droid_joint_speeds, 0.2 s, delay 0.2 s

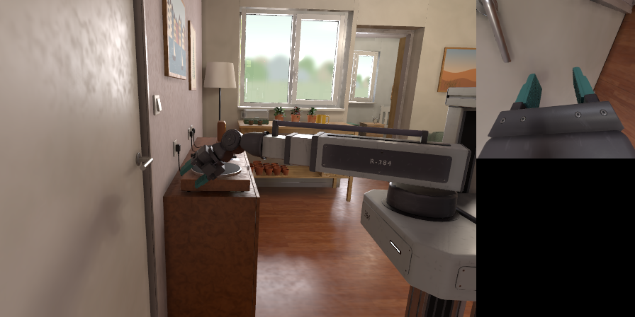R joints 24 53 53 22 -45 41, 651 -214 991, 76 -5 -65, -63 -28 -72, 56. Torso joints 640. Base. Camera 457 693 1271, 5 -97 -23, -100 -5 2

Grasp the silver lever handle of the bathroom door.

[-0.02, 0.097, 0.097, 0.55, 0.12, -0.02, 0.40, 0.000, 0.000, 0.000, 0.00]
